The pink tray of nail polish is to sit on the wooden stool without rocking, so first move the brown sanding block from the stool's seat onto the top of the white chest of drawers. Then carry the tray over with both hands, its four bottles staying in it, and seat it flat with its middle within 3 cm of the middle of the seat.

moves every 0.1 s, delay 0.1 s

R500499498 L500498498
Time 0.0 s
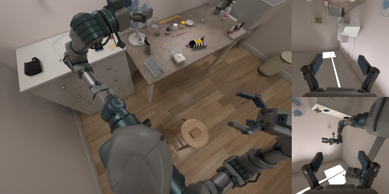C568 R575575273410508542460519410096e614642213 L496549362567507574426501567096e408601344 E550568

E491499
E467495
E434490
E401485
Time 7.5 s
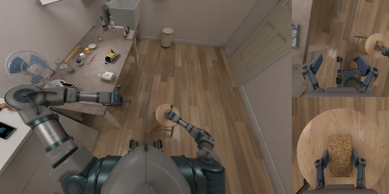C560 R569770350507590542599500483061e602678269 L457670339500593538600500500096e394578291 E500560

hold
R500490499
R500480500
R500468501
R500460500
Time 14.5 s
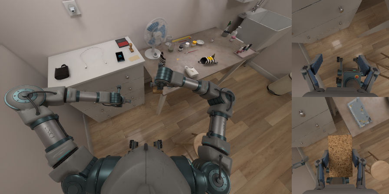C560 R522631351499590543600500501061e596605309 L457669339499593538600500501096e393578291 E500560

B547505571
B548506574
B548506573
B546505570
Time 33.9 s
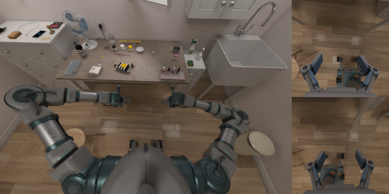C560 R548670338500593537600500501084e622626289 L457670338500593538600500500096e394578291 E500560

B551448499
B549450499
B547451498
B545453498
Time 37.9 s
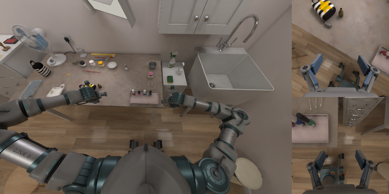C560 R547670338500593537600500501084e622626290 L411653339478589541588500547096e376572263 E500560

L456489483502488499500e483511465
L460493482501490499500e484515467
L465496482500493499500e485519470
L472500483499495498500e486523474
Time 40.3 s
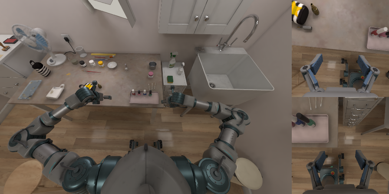C560 R548669338500593537600500501084e622626290 L423657339502591541600497503096e365622262 E500560

L509494503501504502500e504499510
L506496501501503502500
L503497500
L501498500500501500500
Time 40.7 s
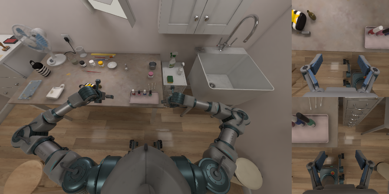C560 R547670338500593537600500501084e622626289 L426656341501591542600500497096e366621266 E500560

hold
hold
R498501502500500500487 L507502501500500500484
R496503506501500500461 L515507504500500500460
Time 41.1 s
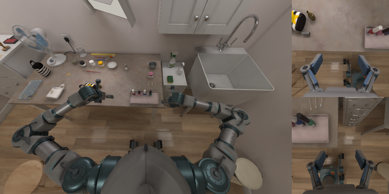C560 R547670339500593537600500501082e622626290 L427656341502591542600500496094e367621267 E500560

R493505511501501500500 L524513508500500500460
R490507514501501500460 L531517511500500500460
R487509518501501500477 L537521513501500500462
R486510521502501500500 L540522513
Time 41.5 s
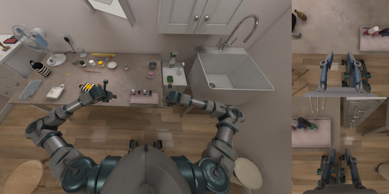C560 R544673344500592538600500500025e618627293 L437663345502591542600500496037e371625274 E500560

R485511521502501501500 L542523513
R485511520502501501500 L541523513500500500500
R487509518502501500500 L538521512
R490507514502501500500 L533517511
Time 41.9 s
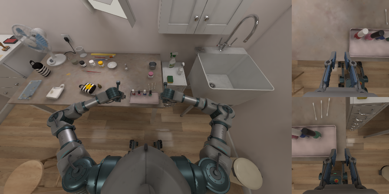C560 R537678353501592540600500498025e611630298 L454674352501591542600500497025e383633288 E500560

R492504509 L525513508
R494502506 L517508505
R497500503501500500500 L508503502
hold
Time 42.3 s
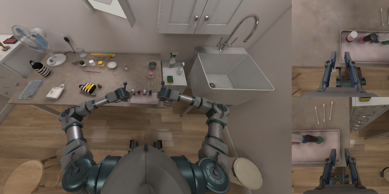C560 R534680357501591542600500497025e606632301 L464679355501591542600500497025e393637295 E500560

hold
R500498499
hold
R500501502 L500501500
R500505506 L500506502
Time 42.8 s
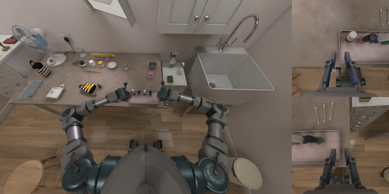C560 R534680358501591542600500497025e606632301 L464679355501591542600500497025e393637295 E500560

R500511511 L500512505
R499516515501501501500 L500517507
R499517516 L499518507501499500500
R500515514 L499515506
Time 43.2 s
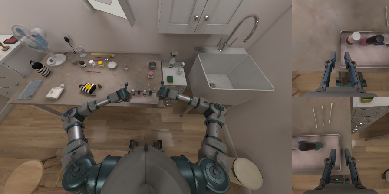C560 R534687364501591542600500496025e603635302 L464687358501591542600500497025e394640294 E500560

R500511511 L499511505
R500508509 L500509503
R500505506 L500506502
L500502500
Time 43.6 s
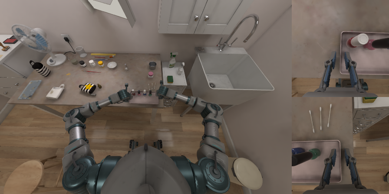C560 R534691368501591542600500496025e601637302 L463691360501590543600500498025e395642294 E500560

hold
hold
hold
hold
R500499499500500500475 L501498499500500500475
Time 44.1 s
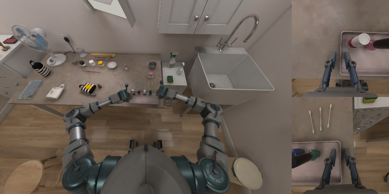C560 R534692369501590543600500496025e601637303 L463692360501590543600500497025e395642294 E500560

hold
hold
hold
R501498499
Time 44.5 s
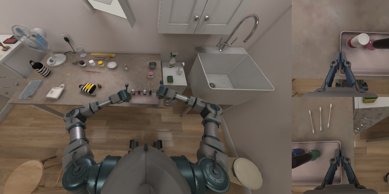C560 R533692369501591543600500497002e601637303 L464692360501590543600500497002e395642294 E500560

hold
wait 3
R501493499 L499494499
R501487499 L499488499
R501481500 L499481500
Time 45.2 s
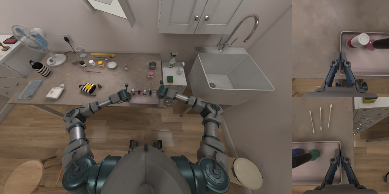C560 R533691368501591542600500497002e601637302 L464690360501590543600500497002e395642294 E500560

R501478499 L500477499
R501472499 L500472499
R501469499 L499469499
R501472499 L499473499
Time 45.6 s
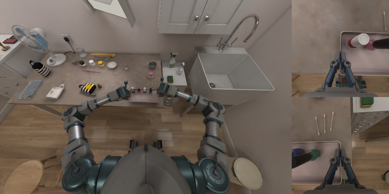C560 R533681368501591542600501496002e601633303 L464681360501590543600500497002e395638295 E500560

R502479499 L499480499
R502488500 L500488500
hold
hold
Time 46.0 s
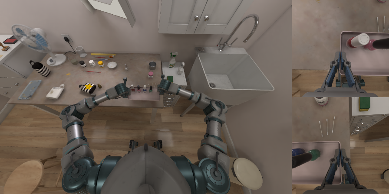C560 R534674369501591542600501496002e602629304 L464674360501590543600500497002e394635297 E500560

hold
B497501501
B490504505
B479507511
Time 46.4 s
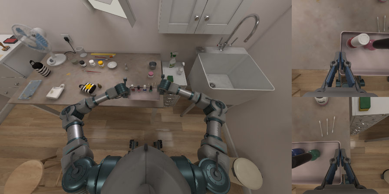C560 R533674368501591542600501496002e602629304 L464674360501591542600500497002e394634297 E500560

B467511517
R497495496501500499500 B457514521
B449517525
B443518528
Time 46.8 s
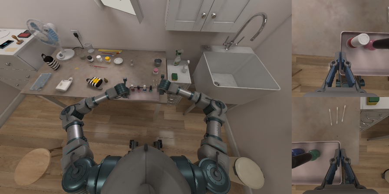C560 R533674368501591542600501496002e602628305 L463674360501591543600500497002e395634300 E500560

B439519531
R501498498 B438519532
B438519531
L500499499 B441519530
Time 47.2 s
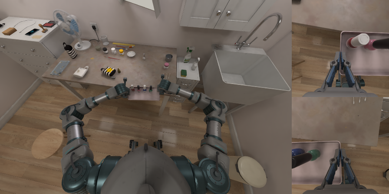C560 R534674368501591543600500496002e604628306 L464674360502590543600499497002e397635301 E500560

B446517528
B453515524
B462513519
B473509514
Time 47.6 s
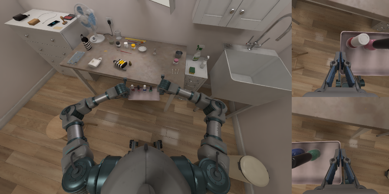C560 R534674369501590543600500497002e604629306 L464674361502590543600499497002e397635300 E500560

B483505509
B494503505
B503505506
B509511513
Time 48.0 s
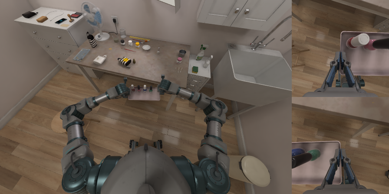C560 R534674369501590543600500497002e603629304 L465674361502590543600500497002e396635298 E500560

B514519522
B518526530
B523533538
B526538545
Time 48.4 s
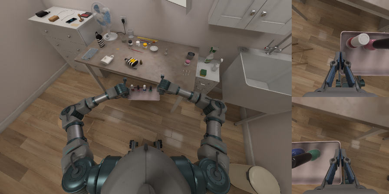C560 R531674369500591543600501497002e601629302 L462674360501590543600500497002e394635297 E500560

B529543552
B533548559
B535552563
B536555566
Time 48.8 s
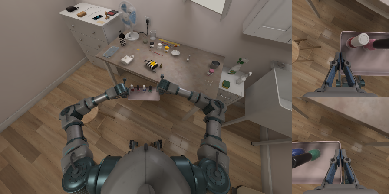C560 R532674369501591542600501497002e603629300 L462674360501590543600500497002e396635297 E500560

B537557568
B539558571
B539559571
B539559571
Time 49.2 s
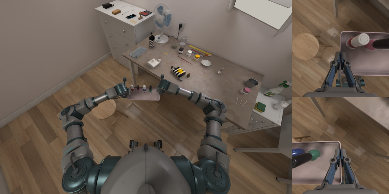C560 R532674368501591542600500497002e605628299 L463674360501590543600500497002e398635297 E500560

B537557568
B536555566
B534551562
B532547557
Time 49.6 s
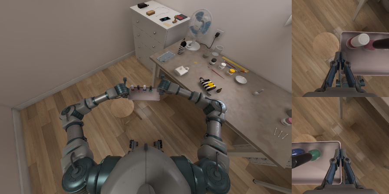C560 R533674368501591542600500497002e606628299 L464674360502590543600499497002e399635296 E500560

B529543552
B525537545
B521530538
B517524530
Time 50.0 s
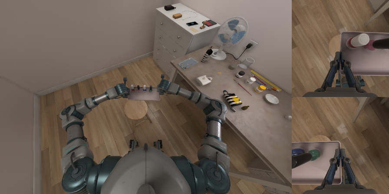C560 R534674368502591542600500496002e606628301 L465675360502591542600499497002e399635296 E500560

B512517521
B507510512
hold
hold
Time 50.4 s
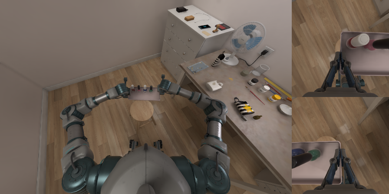C560 R535674368502591542600500497002e605629303 L466674360502590543600499497002e398635297 E500560

hold
hold
hold
hold
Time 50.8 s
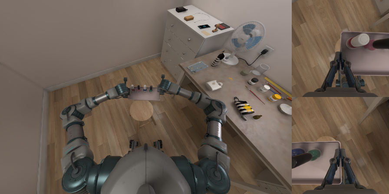C560 R534674368501591542600501497002e602629304 L464674360501590543600500497002e395635297 E500560

hold
hold
hold
R499507499 L499507499500500500500
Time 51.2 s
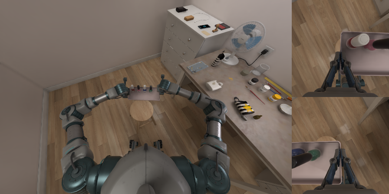C560 R534674368501591542600500497002e602629304 L464674360502590543600500497002e395635297 E500560

R498517500 L498517500
R496529500 L496529500
R494536501 L495536501
R493540501 L494541501
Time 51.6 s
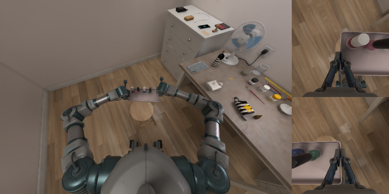C560 R532684369501591542600500496002e600632304 L463684361502591542600500497002e394638295 E500560

R493543501 L494543500
R493543500 L494542500
R493543500500500501500 L495542500
R493542501 L495542501
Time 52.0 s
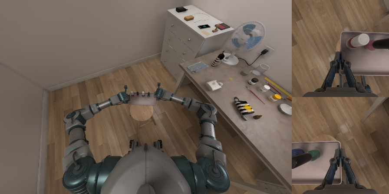C560 R530703370502591542600500497002e596641304 L460703362501591542600500497002e394645292 E500560

R493543500 L495543501
R494544500 L496544501
R494543500 L496543500
R494543500 L497542500
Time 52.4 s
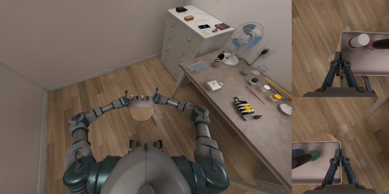C560 R527725371501591542600500497002e588652302 L457725363501591542600500497002e398654289 E500560

R495543500 L497542500
R495543499500501501500 L498543500
R496544499 L499543500
R496544499 L500543499
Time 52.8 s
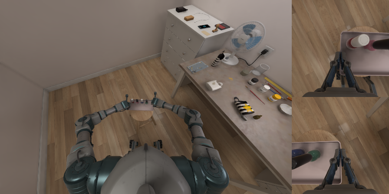C560 R526742372501591542600500497002e581658301 L455742364501591542600500497002e402660288 E500560

R497543498 L501542499
R498538498 L501537499
R498531498 L502529499
R498520498 L502520499
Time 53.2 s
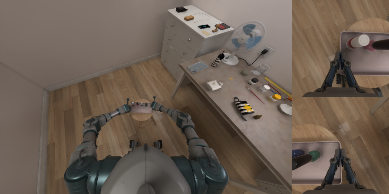C560 R525761372501591542600500497002e568666297 L455761364501591542600500497002e411667287 E500560

R498513498 L503512499
R498509499 L503508499
R499507498 L503507499
R499505497 L503504499
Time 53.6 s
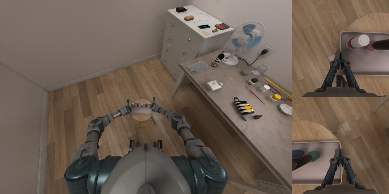C560 R525767373502590543600499497002e560669296 L454767364501591543600500498002e416671288 E500560

hold
hold
R500501498 L502500499
R501498499500500500510 L501498499500500500510
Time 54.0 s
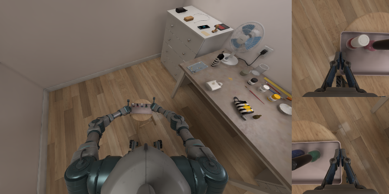C560 R525767374501590543600500497002e559670296 L454767365501590543600500498002e417671289 E500560

hold
hold
R500496499
R500495499 L500495498
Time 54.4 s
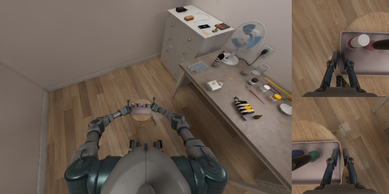C560 R525767373502590543600499497016e559669295 L455767364501591542600500498016e417671287 E500560

R501491496 L500491496
R501485493 L500486493
R501479490 L500480490
R502474488 L499475488
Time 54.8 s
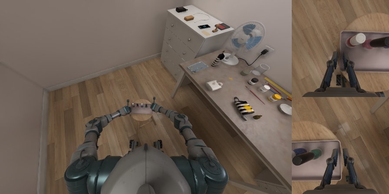C560 R525763371502590543600499497016e564668296 L455763362501590543600500498016e413670287 E500560

R505467485e535492501 L496468485
R508461482500500500520 L493463482500500500520
R512459481 L488460482
R515460482500500500537 L485461483499500500534
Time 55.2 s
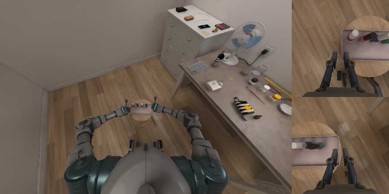C560 R527749365502590543600500497018e580664297 L452750355501590543600500498025e401665284 E500560

R516465483 L484465484
R515469485500500500519 L486470486500500500508
R512477489 L489477489500500500500
R508484493 L492483493
